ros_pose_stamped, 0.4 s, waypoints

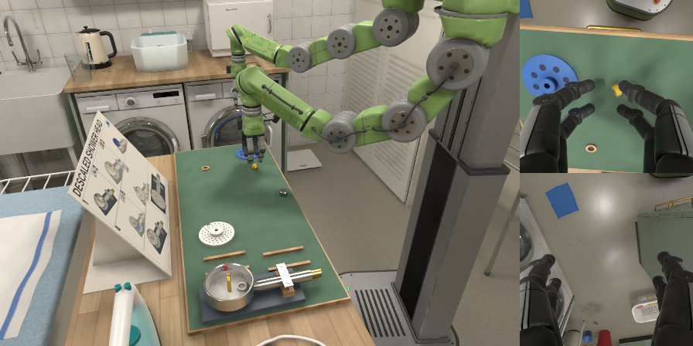R 580 -563 86, 0 0 -100, 0 100 0, 126, tips 18 -74 147, 18 74 147, -18 74 147, -18 -74 147. L 532 -87 54, 1 -2 -100, -24 97 -2, 29, tips 18 23 146, 18 -23 146, -18 -23 146, -18 23 147. Base. Camera 524 994 653, -1 -85 -53, -100 3 -2
right_pose: {position: {x: 0.5801, y: -0.5626, z: 0.0857}, orientation: {x: 0.000, y: -1.000, z: -0.001, w: 0.001}}
right_gripper: {position: 0.1261}
right_thumb: {thumb_x: 0.0184, thumb_y: -0.0738, thumb_z: 0.1467}
right_index: {index_x: 0.0184, index_y: 0.0736, index_z: 0.1467}
right_middle: {middle_x: -0.0184, middle_y: 0.0736, middle_z: 0.1467}
right_ring: {ring_x: -0.0184, ring_y: -0.0736, ring_z: 0.1467}
left_pose: {position: {x: 0.5322, y: -0.0868, z: 0.0545}, orientation: {x: -0.120, y: 0.993, z: -0.012, w: 0.004}}
left_gripper: {position: 0.0294}
left_thumb: {thumb_x: 0.0184, thumb_y: 0.0228, thumb_z: 0.1465}
left_index: {index_x: 0.0184, index_y: -0.0226, index_z: 0.1465}
left_middle: {middle_x: -0.0184, middle_y: -0.0235, middle_z: 0.1464}
left_ring: {ring_x: -0.0184, ring_y: 0.0230, ring_z: 0.1465}
base: {forward: 0.0000, left: 0.0000, turn_left: 0.000}

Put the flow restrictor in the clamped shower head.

right_pose: {position: {x: 0.5801, y: -0.5625, z: 0.0857}, orientation: {x: 0.000, y: -1.000, z: -0.001, w: 0.001}}
left_pose: {position: {x: 0.5353, y: -0.0860, z: 0.0535}, orientation: {x: 0.200, y: 0.980, z: -0.011, w: 0.014}}
left_gripper: {position: 0.0296}
left_index: {index_x: 0.0184, index_y: -0.0225, index_z: 0.1465}
left_middle: {middle_x: -0.0184, middle_y: -0.0234, middle_z: 0.1464}
left_ring: {ring_x: -0.0184, ring_y: 0.0238, ring_z: 0.1467}
base: {forward: 0.0002, left: 0.0000, turn_left: 0.000}
